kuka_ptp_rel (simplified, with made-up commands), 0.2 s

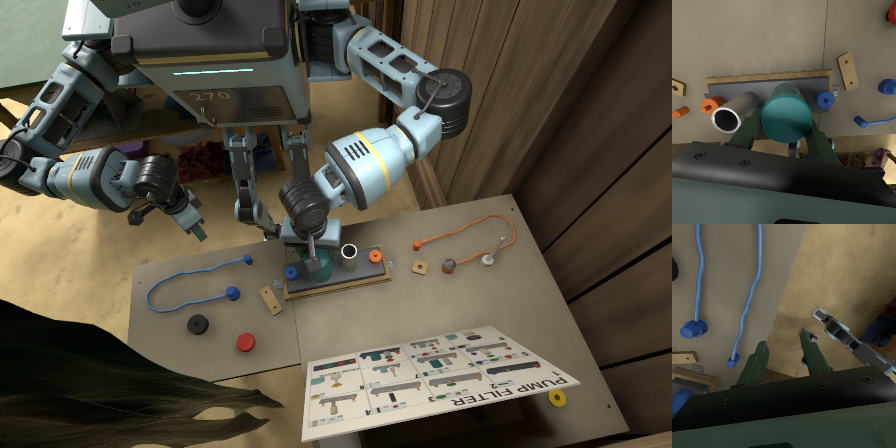R joints 102 32 -87 120 78 -92 132, 398 -100 85, 1 0 -100, -72 -70 -1, 44. L joints 122 43 -102 105 -88 82 -125, 494 208 131, 1 1 -100, -12 -99 -2, 58. Torso joints 421. Base. Camera 839 287 889, -48 -4 -87, 1 100 -6

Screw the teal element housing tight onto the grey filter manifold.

R: PTP_REL {A1 0.02, A2 -0.04, A3 0.00, A4 0.06, A5 0.00, A6 -0.04, A7 0.10}
L: PTP_REL {A1 0.28, A2 0.71, A3 0.13, A4 0.52, A5 -0.03, A6 0.09, A7 0.63}
L: GRIP(52.5)
